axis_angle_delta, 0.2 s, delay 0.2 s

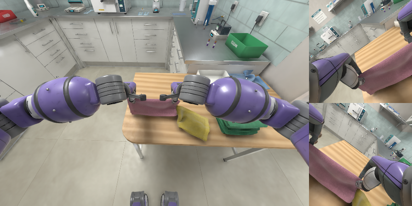R 480 -92 929, 8 0 -100, 100 0 8, 0, tips 16 38 124, 16 56 125, 7 45 62, -10 43 56. L 481 99 929, 9 0 -100, -100 0 -9, 0, tips 16 -39 123, 16 -57 124, 7 -45 63, -10 -43 56. Base. Head 0 52. Camera 160 0 1311, 62 0 -78, 0 -100 0

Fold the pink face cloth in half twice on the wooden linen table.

right position: 0.5 0.0 0.4; rotation: 0.00 1.00 0.00 1.5; thumb: 0.0 1.0 -0.3; index: 0.2 -1.1 -0.4; middle: 0.0 0.0 0.0; ring: 0.0 0.0 0.0
left position: 0.5 0.0 0.4; rotation: 0.00 1.00 0.00 1.5; thumb: 0.1 -0.8 -0.3; index: 0.1 0.6 -0.2; middle: 0.0 0.0 0.0; ring: 0.0 0.0 0.0
base: 0.0 0.0 0.0
